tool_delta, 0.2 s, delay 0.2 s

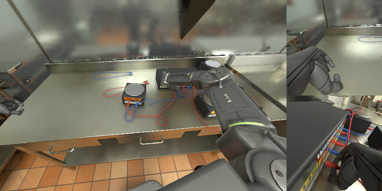R 237 541 617, -4 91 42, 100 0 8, 1, tips 14 29 90, 15 48 91, 5 38 53, -8 36 47, -18 35 43. L -514 354 275, 41 84 36, 64 2 -77, 10, tips 15 -24 90, 14 -56 92, 5 -36 62, -9 -34 55, -18 -33 50. Base. Head -20 45. Camera 563, 0 71 71, 100 0 0

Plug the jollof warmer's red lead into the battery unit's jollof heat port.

R492500496500500500504t500497500i500502500m500499500r500501500l500500500 L500499501500500500501t500500500i500500500m500500500r500500500l501500500 B500500500 E501500
